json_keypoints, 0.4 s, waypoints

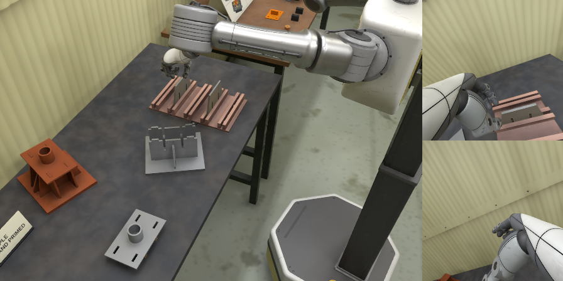R 655 -33 503, 13 88 -46, 99 -10 10, 104, tips 9 -10 133, 25 112 135, 7 113 135, -11 113 131. L 667 206 169, 7 -21 -97, -92 -40 2, 25, tips 15 -30 134, 25 -71 136, 6 -71 135, -11 -43 71. Camera -120 1122 1037, 41 -58 -71, -82 -58 0
{"right": {"points": [639.6, -137.9, 558.3, 594.2, -26.9, 496.4, 716.7, -38.8, 508.8], "thumb": [8.8, -9.9, 133.1], "index": [24.9, 112.2, 134.9], "middle": [6.5, 112.7, 135.3], "ring": [-11.4, 113.1, 131.4]}, "left": {"points": [658.8, 231.3, 286.3, 646.9, 196.8, 169.9, 687.8, 214.5, 169.0], "thumb": [15.2, -30.1, 134.2], "index": [25.3, -70.7, 135.6], "middle": [6.4, -70.9, 135.0], "ring": [-10.9, -43.1, 71.0]}}

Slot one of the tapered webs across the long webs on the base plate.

{"right": {"points": [639.8, -138.1, 558.2, 594.4, -27.0, 496.3, 716.9, -38.9, 508.8]}, "left": {"points": [690.3, 197.7, 255.7, 675.7, 159.2, 140.8, 719.1, 168.1, 140.9], "thumb": [14.9, -29.4, 133.7], "index": [25.0, -70.3, 135.4], "middle": [6.2, -70.6, 134.8], "ring": [-10.9, -42.8, 70.7]}}
